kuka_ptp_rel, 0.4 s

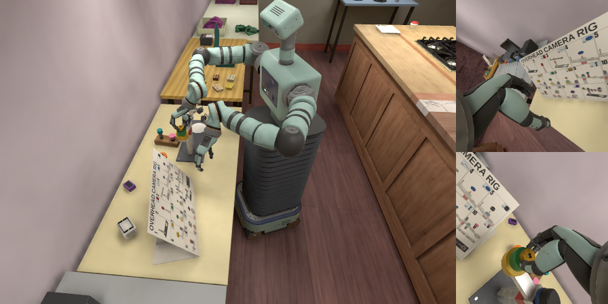R joints 94 30 -77 92 88 -102 122, 533 16 1041, -1 0 -100, 99 -11 -1, 25, tips 14 21 104, 18 58 105, 3 60 105. L joints 83 76 -71 120 102 -119 139, 476 299 1069, -5 5 -100, -77 -64 1, 59, tips 13 -3 105, 18 -75 105, 3 -75 106. Torso joints 290. Base. Camera 570 947 1762, -20 -69 -70, -96 28 -1

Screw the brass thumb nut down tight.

R: PTP_REL {A1 -0.36, A2 0.30, A3 0.40, A4 0.26, A5 -0.75, A6 0.90, A7 -1.99}
R: GRIP(31.2)
R: SET_thumb({thumb_x -0.1, thumb_y -1.7, thumb_z 0.0})
R: SET_index({index_x 0.0, index_y 2.4, index_z 0.2})
R: SET_middle({middle_x -0.3, middle_y 1.5, middle_z 0.2})
L: PTP_REL {A1 -0.23, A2 0.18, A3 0.13, A4 -0.05, A5 -0.22, A6 0.30, A7 -0.35}
L: GRIP(59.5)
